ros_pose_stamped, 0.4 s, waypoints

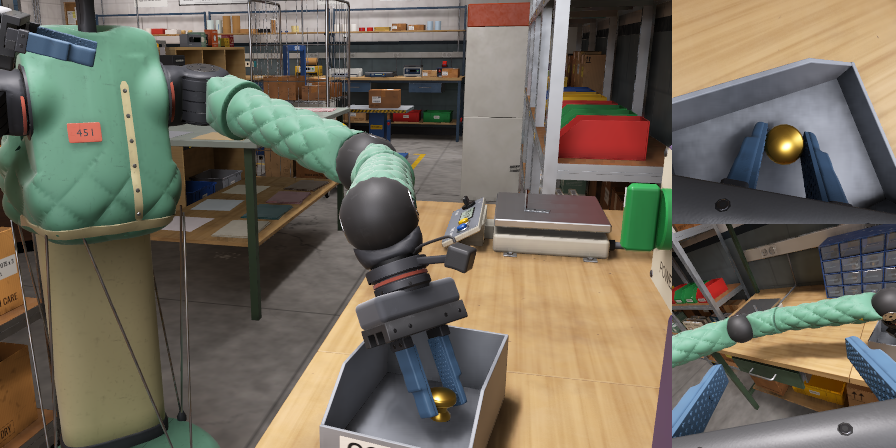R 710 -125 400, 18 95 -27, 97 -21 -9, 110. L 1132 121 42, 51 4 -86, 8 -100 0, 31. Camera 1616 -287 401, -84 49 -26, 50 86 -1
right_pose: {position: {x: 0.7095, y: -0.1251, z: 0.4004}, orientation: {x: -0.636, y: -0.482, z: -0.446, w: 0.405}}
right_gripper: {position: 0.1100}
left_pose: {position: {x: 1.1317, y: 0.1211, z: 0.0419}, orientation: {x: -0.963, y: -0.041, z: -0.267, w: 0.010}}
left_gripper: {position: 0.0314}

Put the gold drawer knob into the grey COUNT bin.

right_pose: {position: {x: 0.7094, y: -0.1255, z: 0.4004}, orientation: {x: -0.636, y: -0.482, z: -0.446, w: 0.404}}
left_pose: {position: {x: 1.1313, y: 0.1217, z: 0.0248}, orientation: {x: -0.962, y: -0.043, z: -0.271, w: 0.011}}
left_gripper: {position: 0.0228}
